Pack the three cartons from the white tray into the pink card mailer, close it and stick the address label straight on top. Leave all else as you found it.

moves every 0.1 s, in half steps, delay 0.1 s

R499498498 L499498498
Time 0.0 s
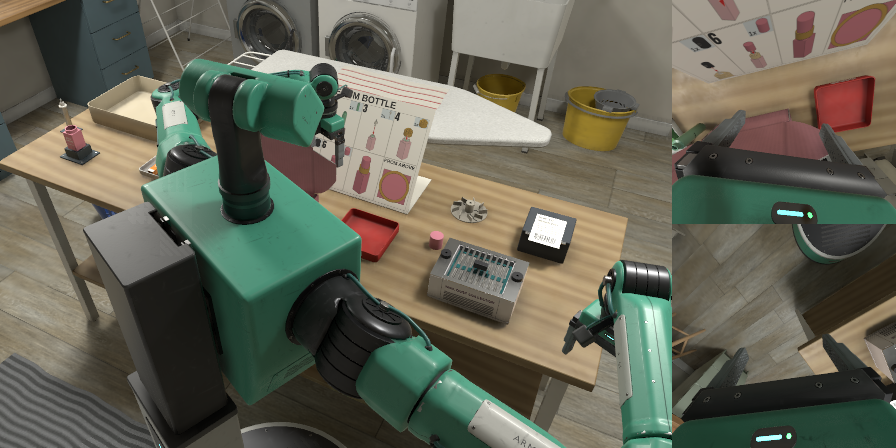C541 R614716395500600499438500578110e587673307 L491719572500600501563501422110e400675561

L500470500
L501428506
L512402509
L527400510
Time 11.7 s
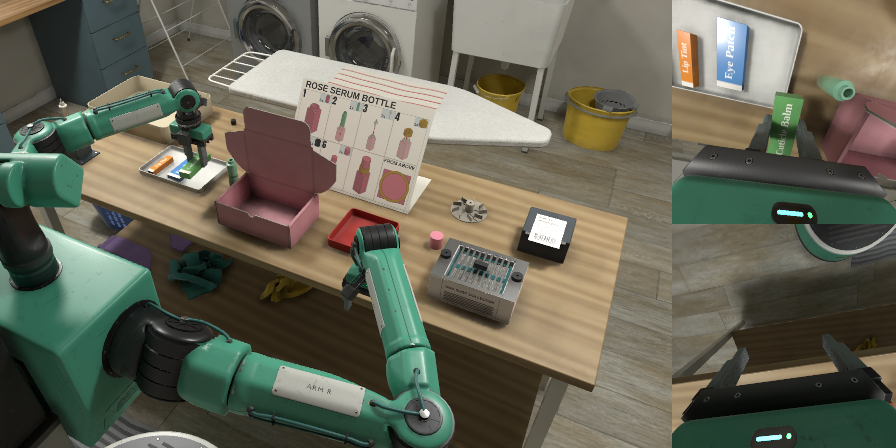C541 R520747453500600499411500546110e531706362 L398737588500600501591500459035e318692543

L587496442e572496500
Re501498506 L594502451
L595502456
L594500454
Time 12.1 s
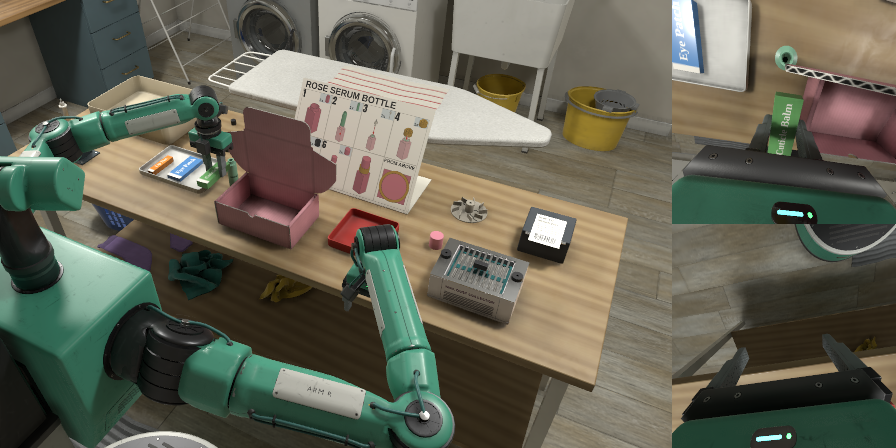C541 R520748453500600499411500545110e531706362 L417736574500600500590500456035e330690542

L594506454
L595502456
L594504454
L594504454
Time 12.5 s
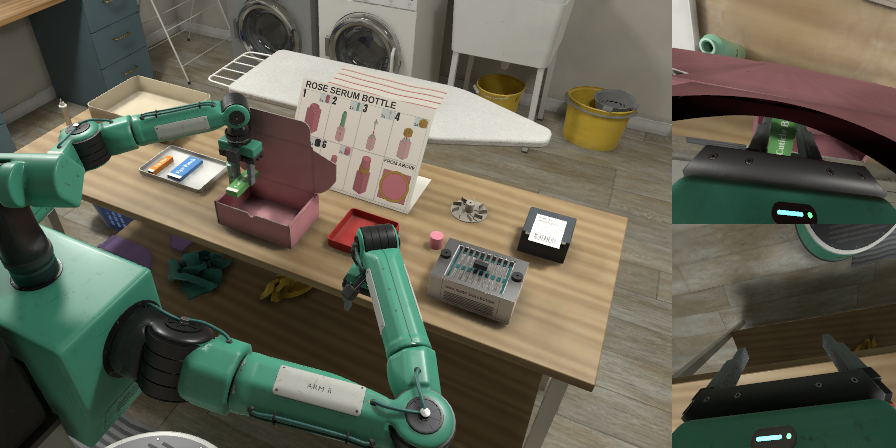C541 R520747453500600499411500546110e531705362 L438736565500600500590500456035e349690539

L592502455
L582500461
L567500468e577494462
L544500476
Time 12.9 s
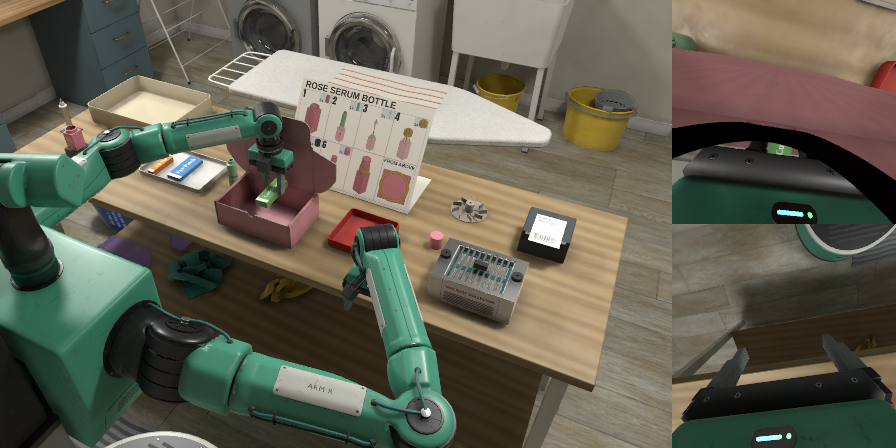C541 R520747453500600499411500546110e531705362 L458737556500600500590500456035e369691532

L526498485
L510498494
hold
hold
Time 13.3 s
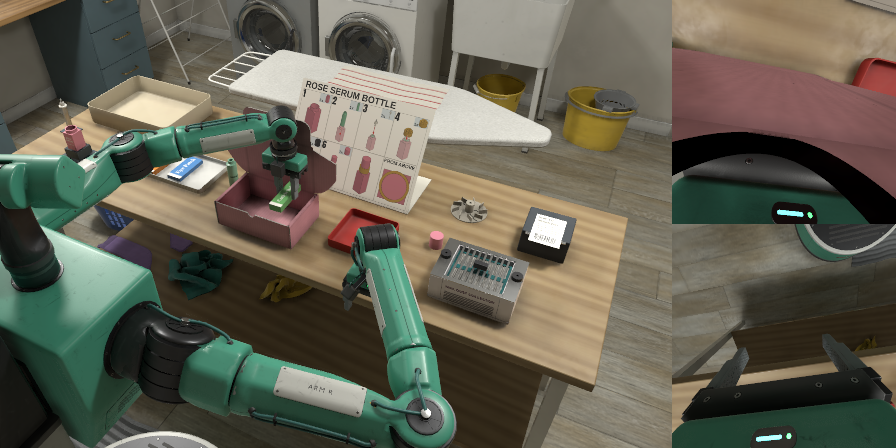C541 R520747453500600499411500546110e531705362 L466737553500600500590500456035e376690527

hold
L497536502
L499574505
L499588505500502500500
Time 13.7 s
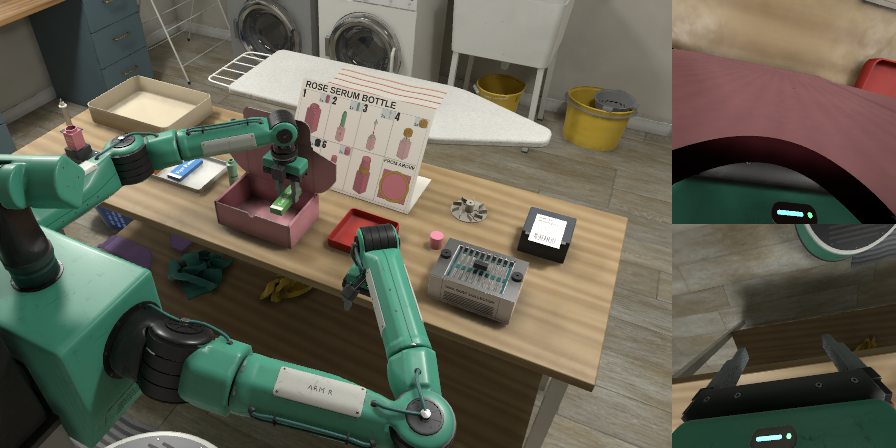C541 R520747453500600499411500546110e531705362 L466743553500600500590500456035e376692527

L499580505e512540493
L498560504e512528493
L497540499500500500513
L496520498
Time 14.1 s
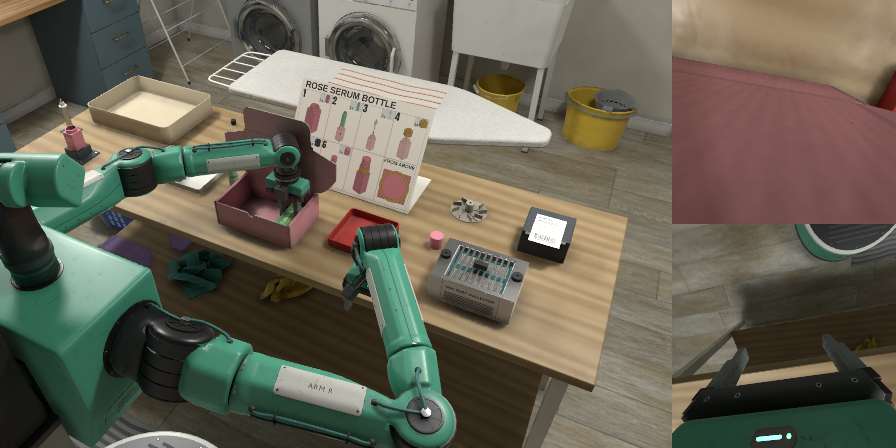C541 R520747453500600499411500546110e531705362 L466759554500600500589500455038e377700527

hold
L497498499
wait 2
L497452499
L494408501
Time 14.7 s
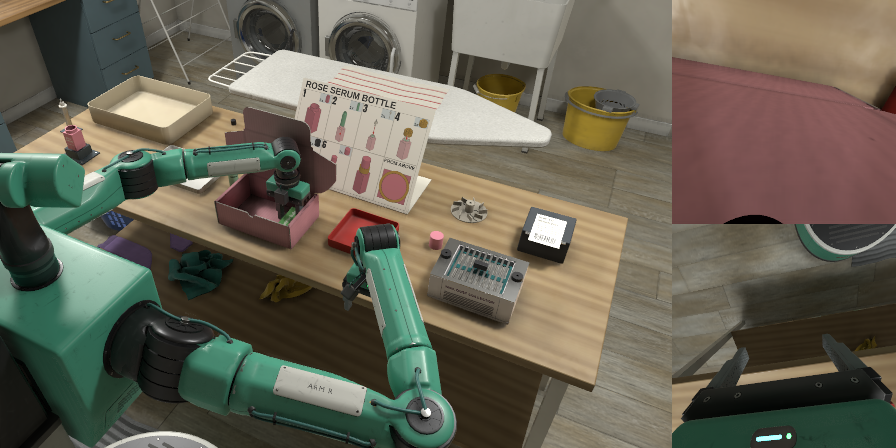C541 R520747453500600499411500546110e531705362 L466761554500600500589500455048e377702526

L475398508
Re500504504 L452418517e460458523
L426450532e437476535
L408482540e414494539
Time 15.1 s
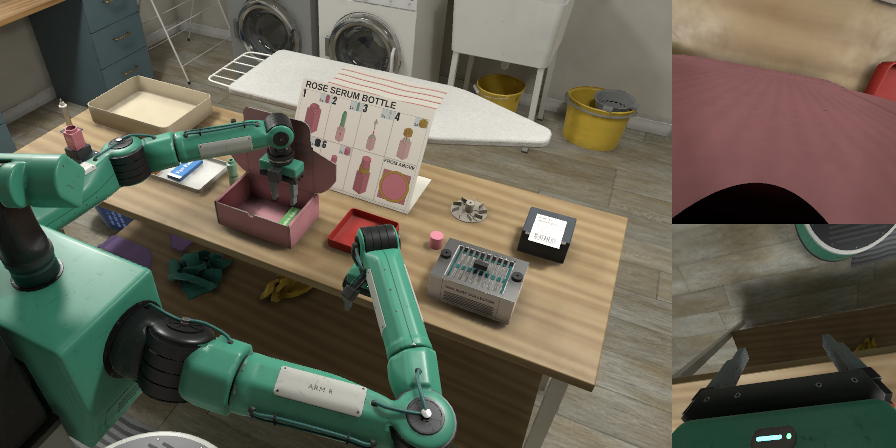C541 R520747453500600499411500546110e531705362 L461742556500600500589500455048e372693530

L400498543500500500500e411504538
L400496543e414504532
L399498541e416504526
L400500543e414504520
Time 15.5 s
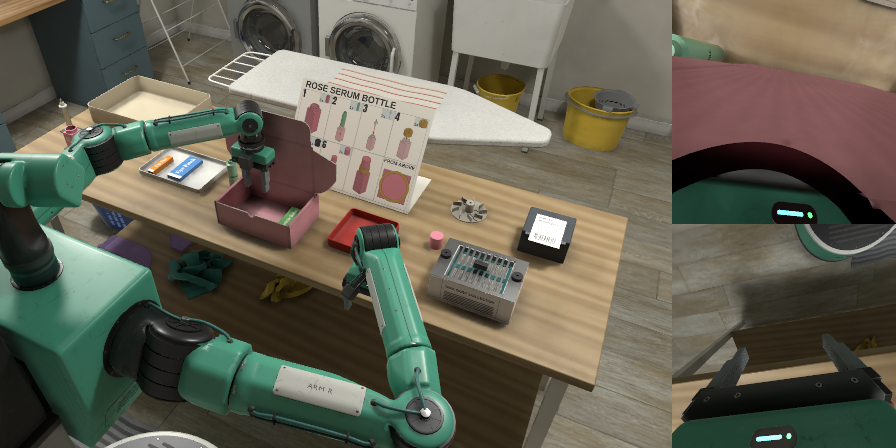C541 R520747453500600499411500546110e531705362 L441740565500600500589500455048e352692538

L401496544
L398498544
L400502547
L407504555e435504504
